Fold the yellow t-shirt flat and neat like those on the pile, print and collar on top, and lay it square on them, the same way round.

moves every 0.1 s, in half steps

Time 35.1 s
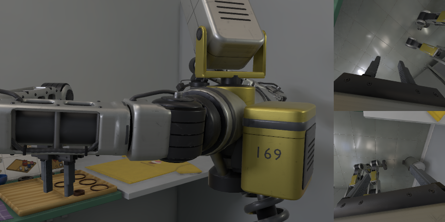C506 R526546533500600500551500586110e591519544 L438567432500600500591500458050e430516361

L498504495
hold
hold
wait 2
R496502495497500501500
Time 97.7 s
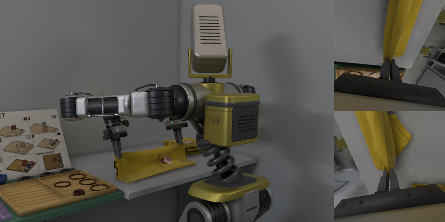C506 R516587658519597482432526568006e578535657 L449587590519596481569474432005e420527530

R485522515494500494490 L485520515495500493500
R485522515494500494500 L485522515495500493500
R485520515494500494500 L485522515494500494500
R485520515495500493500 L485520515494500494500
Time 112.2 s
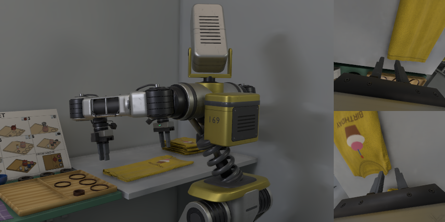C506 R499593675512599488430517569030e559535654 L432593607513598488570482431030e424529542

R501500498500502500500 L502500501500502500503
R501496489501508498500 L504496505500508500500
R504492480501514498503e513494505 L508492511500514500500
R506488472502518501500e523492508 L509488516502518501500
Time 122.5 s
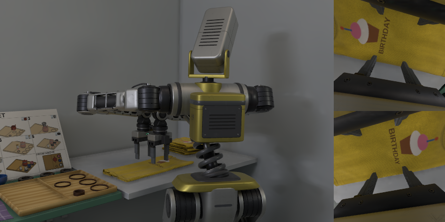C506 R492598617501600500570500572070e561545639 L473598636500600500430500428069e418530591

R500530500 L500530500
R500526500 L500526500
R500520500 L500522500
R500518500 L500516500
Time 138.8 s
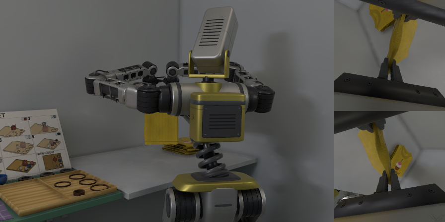C506 R506541673500589546494454589009e578495644 L479541671501589546507546411008e424509600

R510500550513480500500e527516510 L510500532513482500500
R508500549513480500500 L510500532513482500500
R507498551513482500500 L510500532512480502500
R508498549512482502500 L511500531512480502500
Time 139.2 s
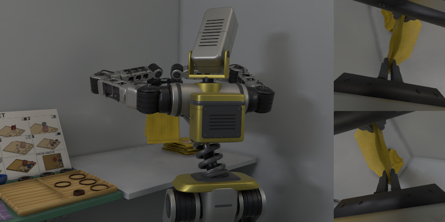C506 R508541684492584554482445582008e583498646 L481541678492584554519554418008e429509605

R510500550512482502500 L511500531512482502500
R508500549512482502500 L512500533512482502500
R506500548513482505500 L512500533512482502500
R508500549513482505500 L512500533512484502500
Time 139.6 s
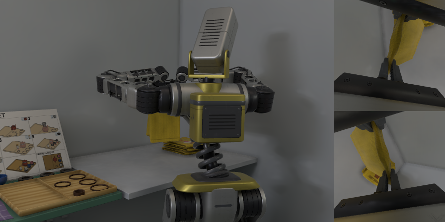C506 R509541695482578560473438574008e589501647 L484541686483579559528562426008e434508610

R506500548512484504500 L513500532513484505500
R506498548512484504500 L512500533513484505500
R507500547512484504500 L512498533512484504500
R507500547513484505500 L513498532512484504500
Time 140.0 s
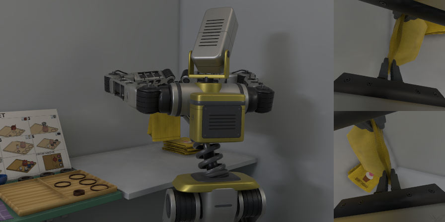C506 R511541706473572563467431564008e594505648 L486541693474573563534569436008e441508616

R505498546512486507500e520510501 L513500532511486506500
R505498546511486506500 L512500533511486506500
R506500544511486506500 L512498533511486506500
R504500543511486506500 L513500532511488506500
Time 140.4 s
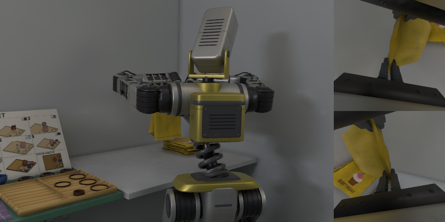C506 R512541715463566565463425555008e597508648 L489541700464566565537575445008e450508621

R505500541511488506500 L513500532511488506500
R505498541510488507500 L511500531511488506500
R505500541510490507500 L511500531510490507500
R504500539510490507500 L513500532510490507500
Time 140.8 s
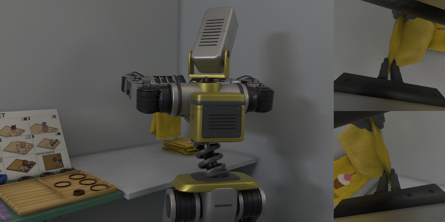C506 R513541725454559566463419546008e599512649 L491541707455560566538580454008e459509625

R504500536508490506500 L512500529511490506500e544496512
R505500537508490506500 L512498529509490505500e543496509
R504498536509490505500 L510498528508492506500e543502509
R505500534509492505500 L510500528508492506500e543510509
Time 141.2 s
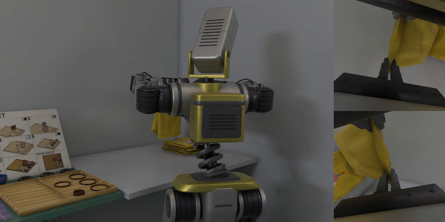C506 R514541732447553566463415539008e598516649 L494541714448553567537584461008e469509627

R506500532508496506500 L508500527508494506500
R506498531508498506500 L508500527506498506500
R506500528508500506500 L507500529508500506500
R504500527508500506500 L506498528508500506500
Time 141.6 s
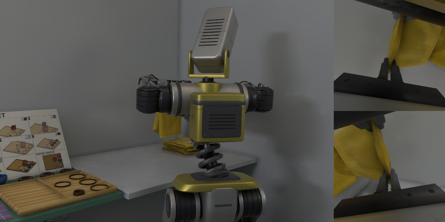C506 R515541739443547568467412534008e596519650 L495541720444547568534588467008e477512629

R505500525506500506500 L507500526506500506500
R507498526506500506500 L506500523506502506500
R506498523506500506500 L506500523506502506500
R504500522504500505500 L506498523505500503500
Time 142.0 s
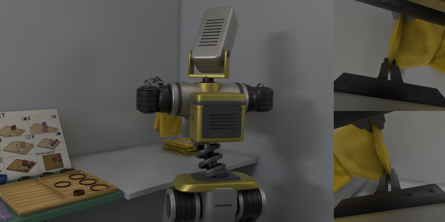C506 R516541744441542569471409530008e594521650 L497541725443543570530590470008e483514629

R504500522504502505500 L507500522505500503500
R505500521504502505500 L506500519506502506500
R504500518504500505500 L504500518
R505500516505500503500 L503498515505500503500
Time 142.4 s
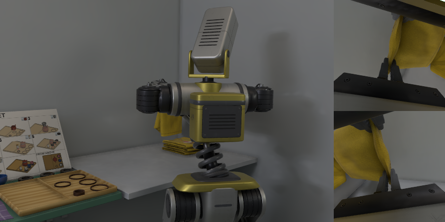C506 R517541749441538571474408528008e590524650 L497541729442539572528592472008e490516629

R503500511504500502500 L502498508
L501500503
hold
hold
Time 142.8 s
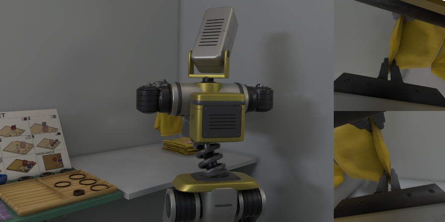C506 R517541749440537571474407527008e589524650 L498541730442538572527593474008e492517629

hold
hold
hold
hold
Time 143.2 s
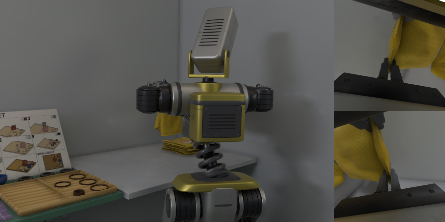C506 R517541749440537571474407527008e589524650 L498541730442538572527593474008e492517629

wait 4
L500500500499500502500
hold
R498504499 L498504499
R497512496 L497512496
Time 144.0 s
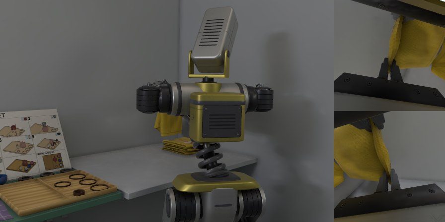C506 R517541749440537571474407527008e589524650 L498541730442538572527593473008e492517629

R497520494 L496520495
R498524495 L498524495
R499524493 L499524493
R504524493 L502522492
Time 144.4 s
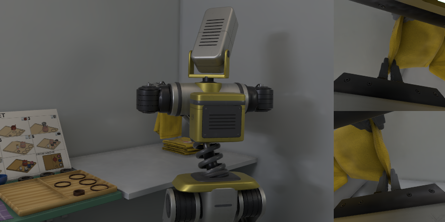C506 R517546748440537571474407527008e591527650 L497546729442538572527593473008e490519629

R507522490 L507522490
R510520489e522500501 L511520488
R513518489 L512518486500498500500
R514516487 L512518486
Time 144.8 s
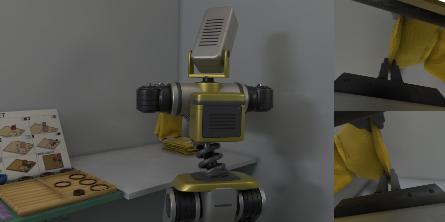C506 R519551746440537571474407527008e595528649 L499551726441538572527593473008e489521629

R515520485498498499500 L515520488
R515520485 L514520487498500499500
R514520487 L514518487
R512518486 L514518487
